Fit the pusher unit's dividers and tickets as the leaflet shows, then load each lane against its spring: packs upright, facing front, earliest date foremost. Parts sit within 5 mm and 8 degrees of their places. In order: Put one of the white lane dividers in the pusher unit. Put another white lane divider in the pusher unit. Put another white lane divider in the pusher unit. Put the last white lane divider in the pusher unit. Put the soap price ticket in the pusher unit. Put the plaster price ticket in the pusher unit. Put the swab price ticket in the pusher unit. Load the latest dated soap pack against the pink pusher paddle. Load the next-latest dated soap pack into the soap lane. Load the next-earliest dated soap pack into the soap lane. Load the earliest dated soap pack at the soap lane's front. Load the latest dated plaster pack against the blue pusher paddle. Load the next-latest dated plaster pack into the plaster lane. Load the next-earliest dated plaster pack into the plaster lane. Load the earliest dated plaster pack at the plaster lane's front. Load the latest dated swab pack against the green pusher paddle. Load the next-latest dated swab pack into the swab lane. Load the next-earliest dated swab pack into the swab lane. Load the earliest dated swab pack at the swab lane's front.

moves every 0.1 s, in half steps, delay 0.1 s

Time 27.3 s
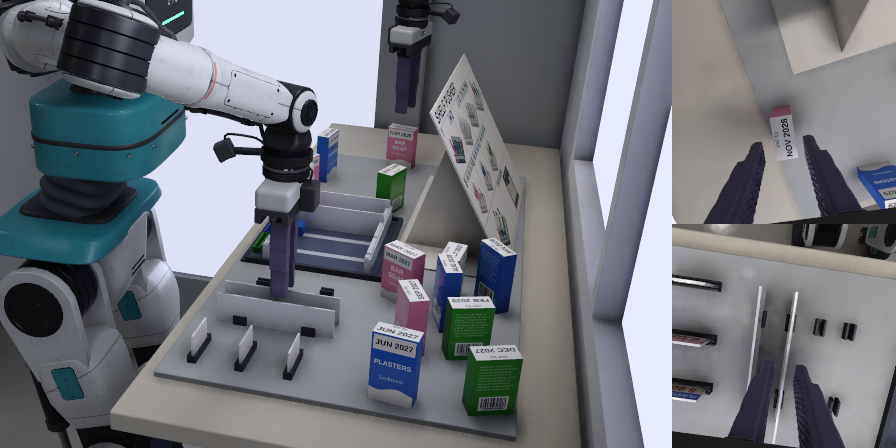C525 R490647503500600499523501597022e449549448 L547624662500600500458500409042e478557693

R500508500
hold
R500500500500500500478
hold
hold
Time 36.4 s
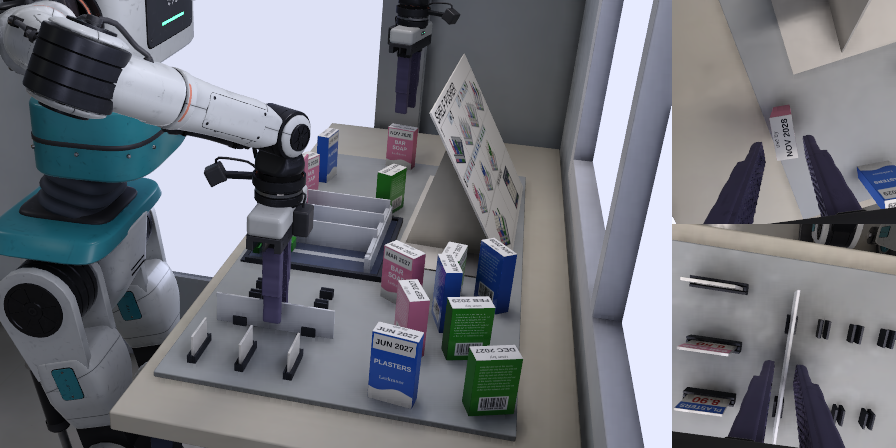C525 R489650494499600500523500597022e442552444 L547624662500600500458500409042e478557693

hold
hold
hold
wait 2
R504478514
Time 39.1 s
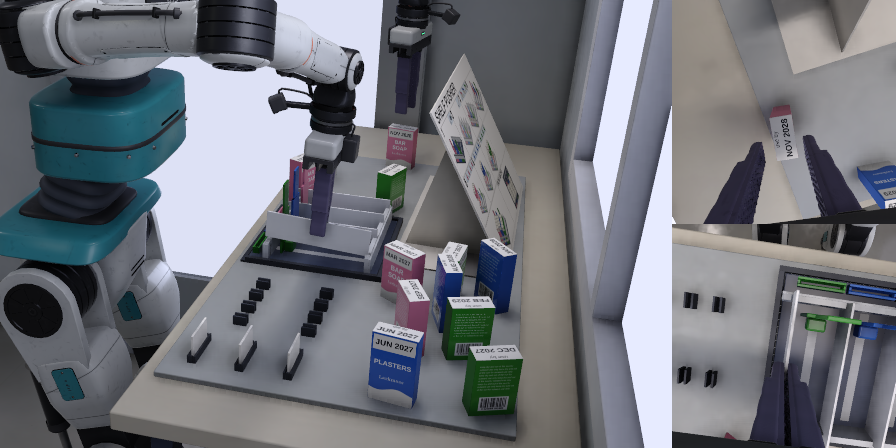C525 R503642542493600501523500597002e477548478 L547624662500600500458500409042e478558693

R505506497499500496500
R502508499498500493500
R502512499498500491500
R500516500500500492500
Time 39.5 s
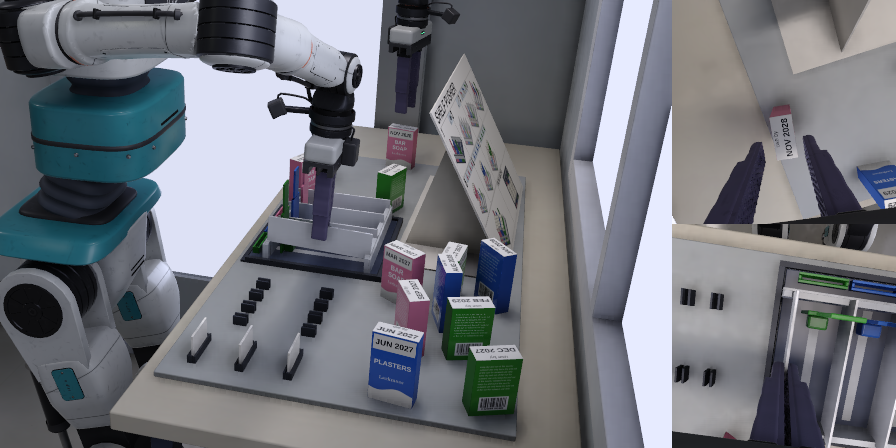C525 R503643542496600501523500597002e477548478 L546624662500600500458500409042e478558693

R500518500499500496500
R498520499
R498518499
R498516499
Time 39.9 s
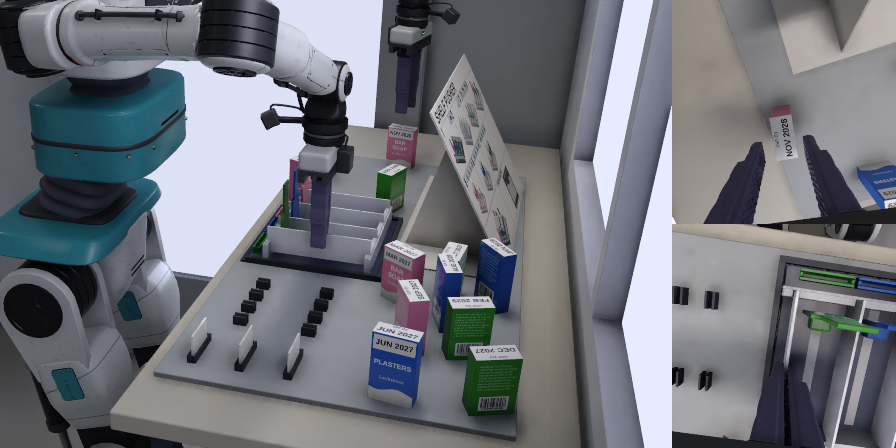C525 R503647542500600500523500597002e477550478 L547624662500600500458500409042e478558693

R498510501
hold
hold
R500504500500500500512
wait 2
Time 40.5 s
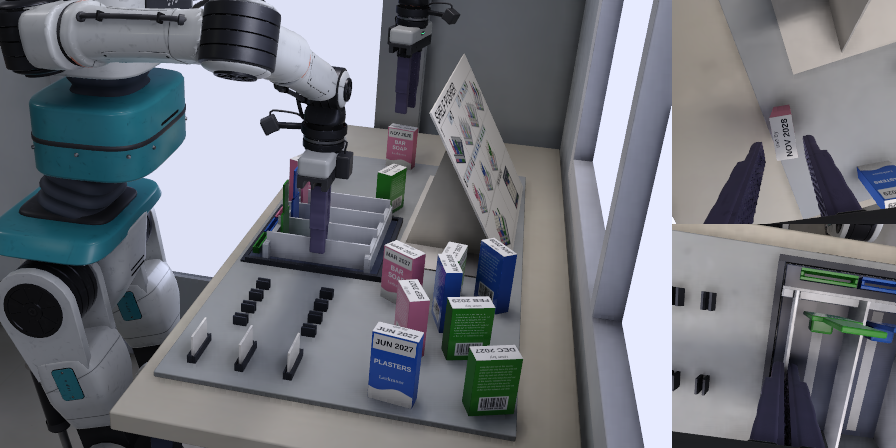C525 R503649542499600500523500597002e478551479 L547624662500600500458500409042e478558693

hold
hold
hold
R498482499
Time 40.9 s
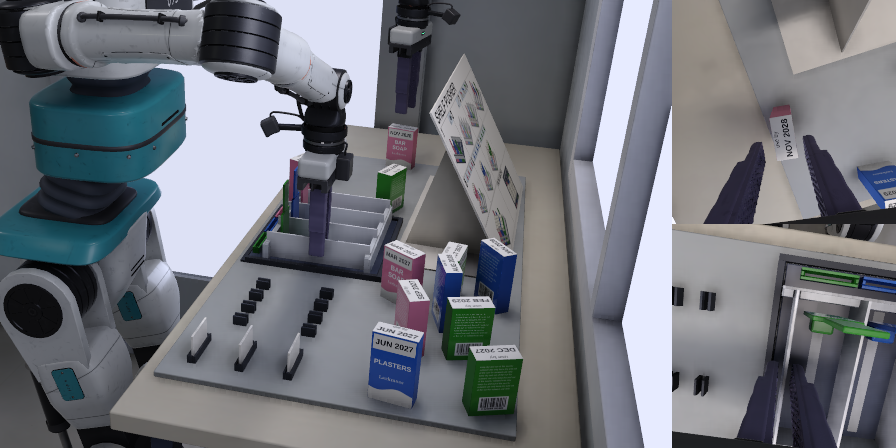C525 R503649542499600500523500597014e478551479 L547624662500600500458500409042e478558693

R499452498
R500428494500504500508
R498414487500510500500
R492428470500520500500
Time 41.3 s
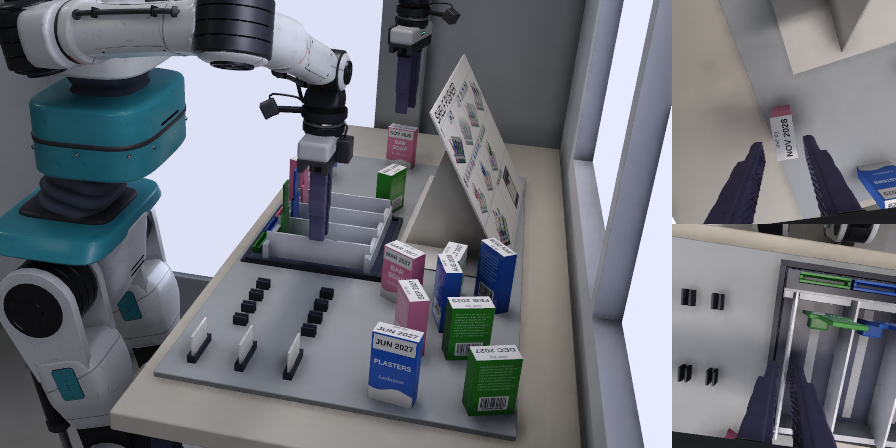C525 R503637541500600500525500597014e474544475 L547624662500600500458500409042e478558693

R487462452500530500500e467472459
R480488429499546502500e457486443
R471500403499564502500e438496423
R463502388500574500500e418500412
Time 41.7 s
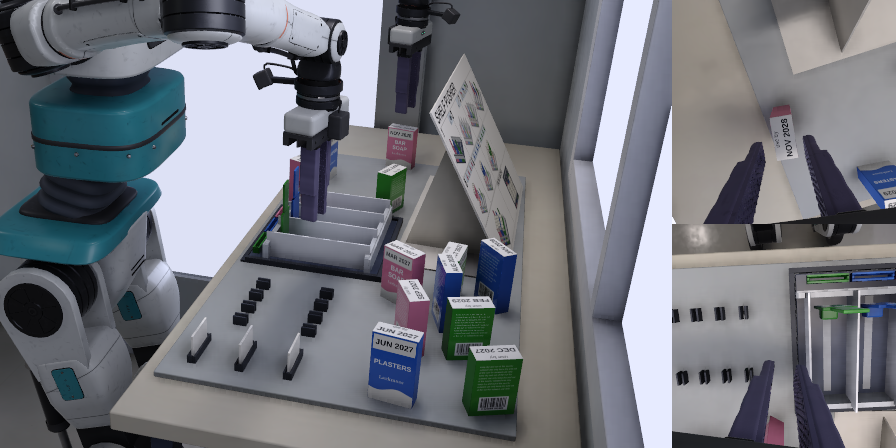C525 R500629531500600500547500588022e468540467 L547624662500600500458500409042e478557693

R460500383500578500500e405502415
R460500383499578502500
R462500384498578501500
R462502384498578501500
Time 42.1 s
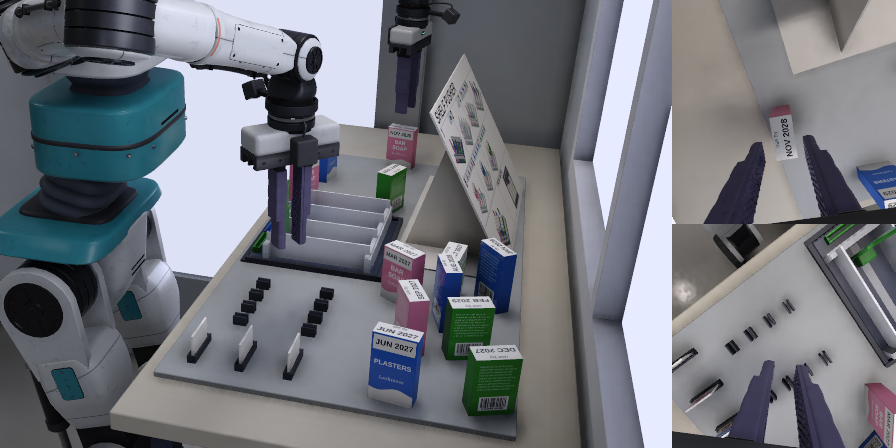C525 R491629506500600501588499547022e446541448 L547624662500600500458500409042e478557693

R462502384498576501500
R464500397498566501500
R474500421498552501500
R484500449498534501500
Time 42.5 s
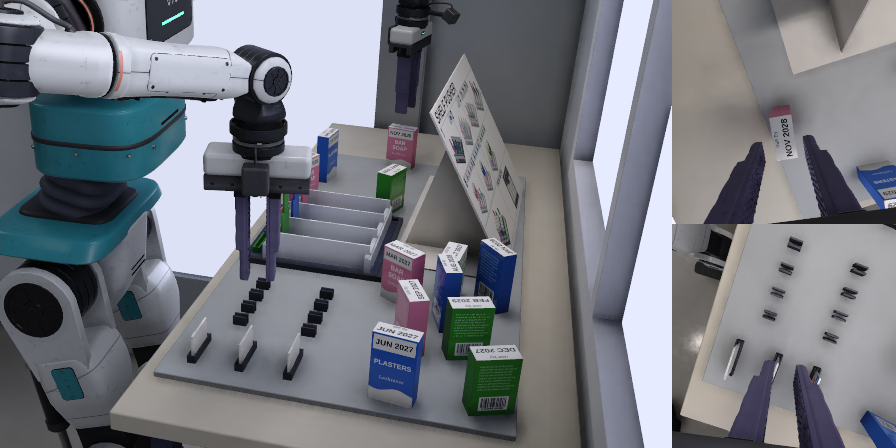C525 R482630481501600501600500492022e422550437 L547624662500600500458500409042e478557693

R494500477
hold
hold
hold
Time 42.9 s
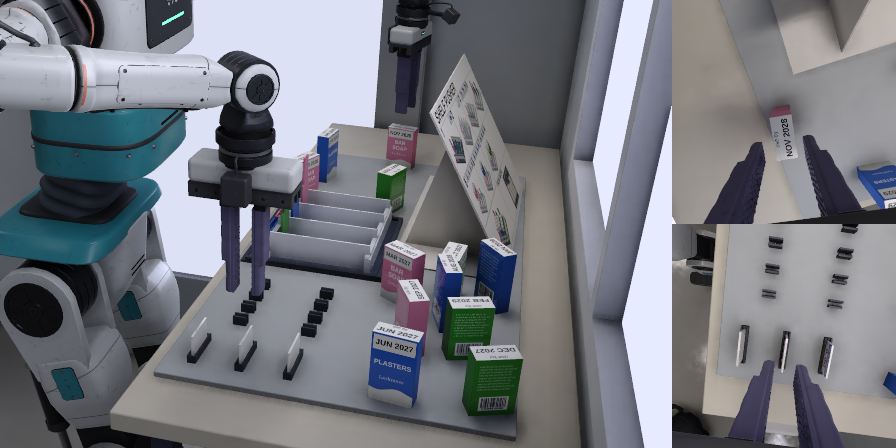C525 R480630475500600500597500477022e416552436 L547624662500600500458500409042e478557693

R500526500
R501552498
R502564499
R501566498e511522499
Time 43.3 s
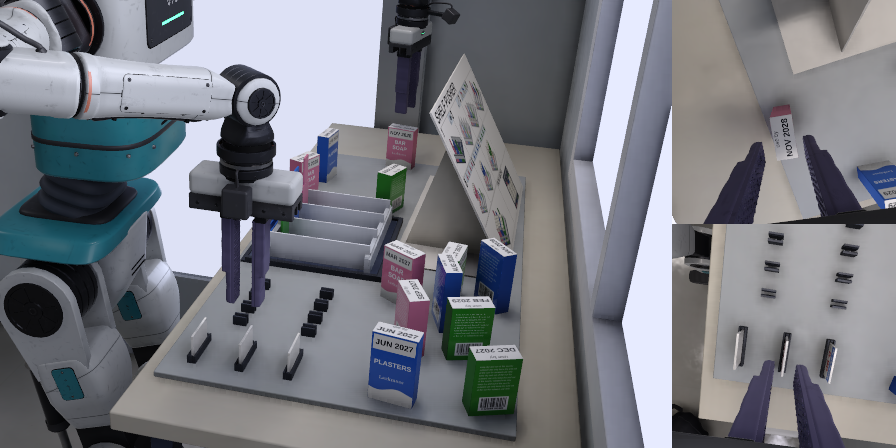C525 R480635475500600500597500477022e417553436 L547624662500600500458500409042e478557693

R500560500
R500548500
R500524500
R500506500
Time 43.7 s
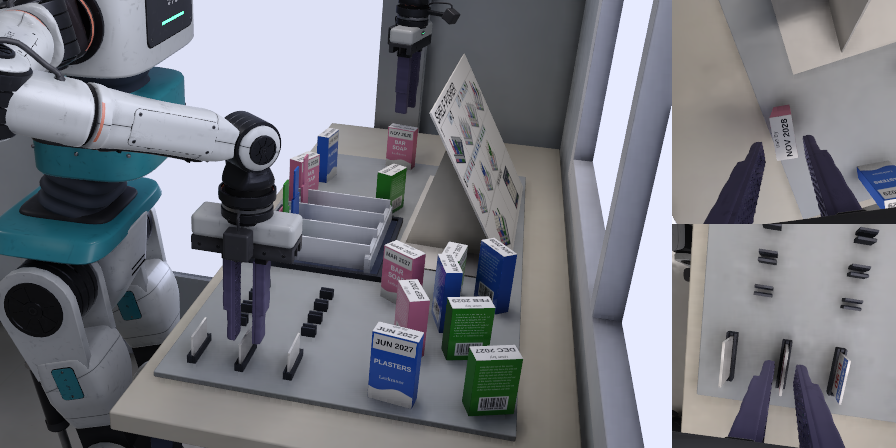C525 R480649475500600500597500477022e420557437 L547624662500600500458500409042e478557693

hold
R500500500500500500478
hold
hold
hold
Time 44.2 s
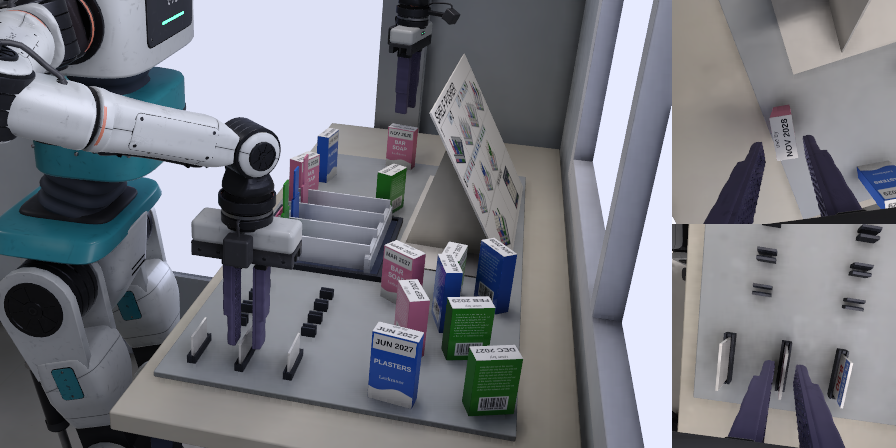C525 R480649475500600500597500477021e420557437 L547624662500600500458500409042e478557693

hold
R500500500
hold
hold
R500468508
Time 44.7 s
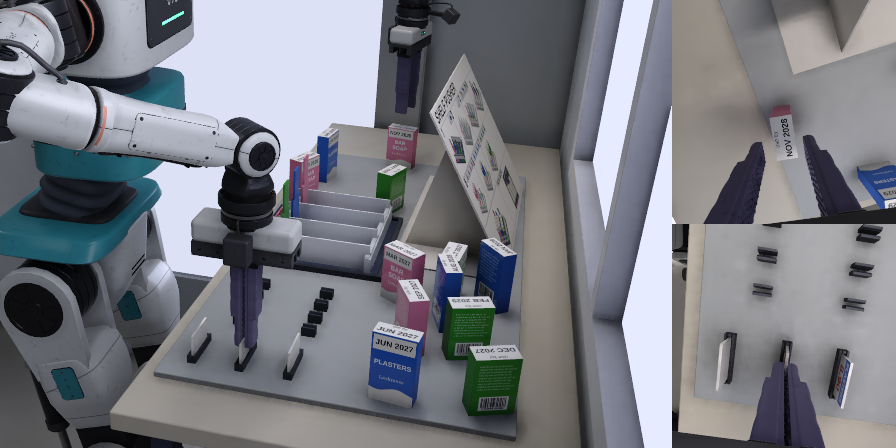C525 R480649475500600500597500477002e420557437 L547624662500600500458500409042e478557693

R498440520
R493438556
R486452588
R484474608e571474520
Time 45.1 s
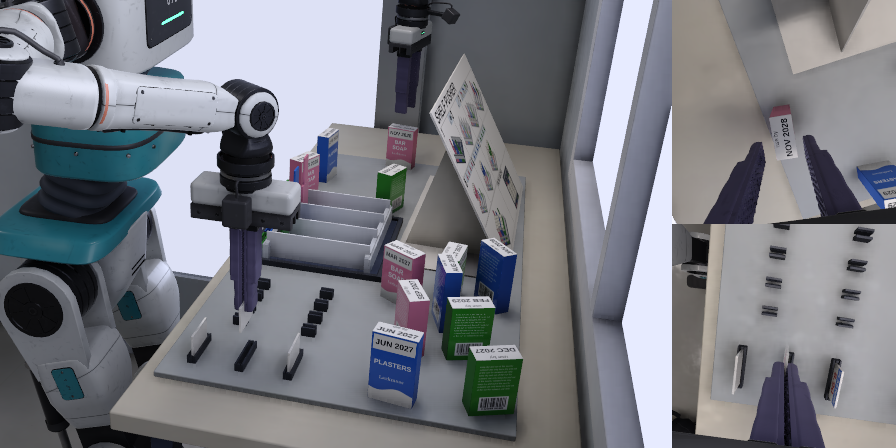C525 R479637486500600499597500477002e424554437 L547624662500600500458500409042e478557693

R484492621e596470533
R485498625e611474548
R486500628e617480563
R493502627e617486577
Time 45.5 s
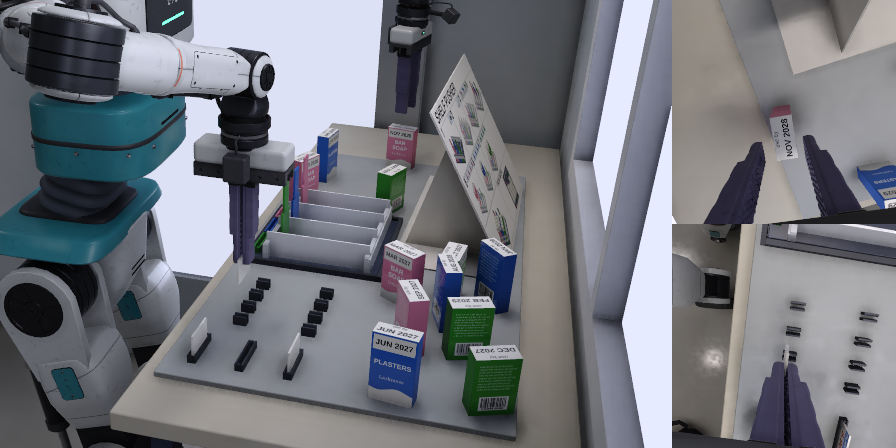C525 R476636514500600499597500477002e449548448 L547624662500600500458500409042e478557693

R497502629e612490592
R500500630e604494607
R507500628e590502615
R514500627e575504619
